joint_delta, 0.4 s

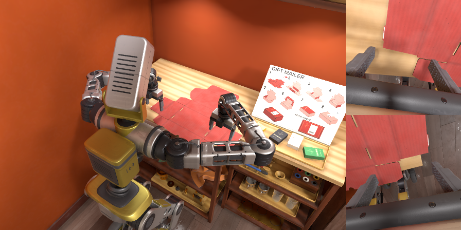R joints 94 61 -91 114 -86 89 -122, 402 -244 101, 1 5 -100, -8 -100 -5, 100. L joints 77 47 -79 103 -97 91 -130, 442 195 46, 0 -5 -100, -9 -99 5, 100. Torso joints 317. Base. Camera -462 -555 1036, 61 42 -67, 55 -83 -2

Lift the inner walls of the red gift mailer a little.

R440527475491445441469500 B500500500
